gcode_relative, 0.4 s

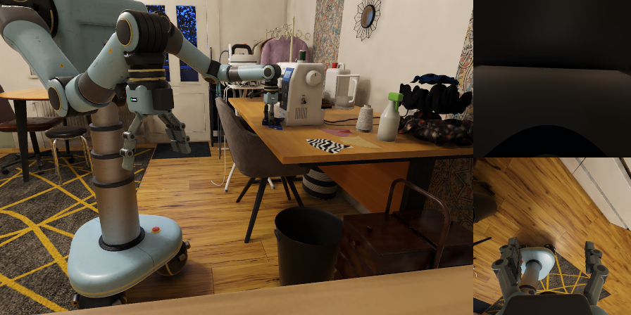R 636 -242 844, 3 0 -100, 0 -100 0, 104. L 429 560 749, 0 0 -100, 71 -71 0, 3. Camera 1071 -567 1032, -56 76 -33, 80 60 0

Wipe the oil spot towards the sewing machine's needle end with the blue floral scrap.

T2 G91 G1 X-5.7 Y5.7 Z0.0 A0.0 B0.0 C0.0 S5.6
